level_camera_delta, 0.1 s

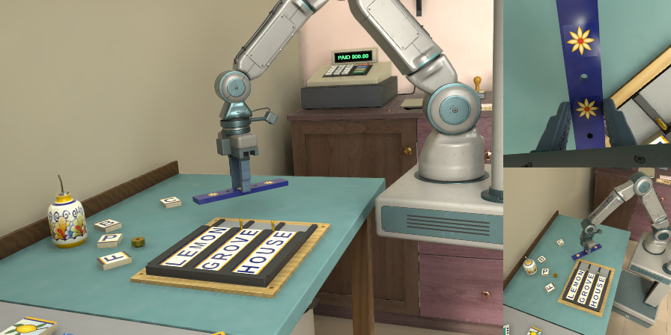R -51 321 1231, 0 100 0, 47 0 -88, 35. Base. Camera 398, -2 22 97, 100 8 0

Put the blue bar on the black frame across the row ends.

R513500441500545500490 B500500500
